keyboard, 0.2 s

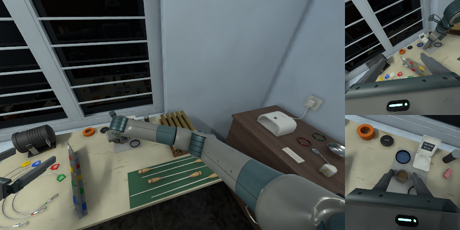R -284 591 563, -27 82 51, 88 0 47, 69. L -488 409 303, 2 37 93, 97 20 -10, 128. Camera 610, 0 60 80, 100 0 0

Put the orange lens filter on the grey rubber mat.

R> r1 s1
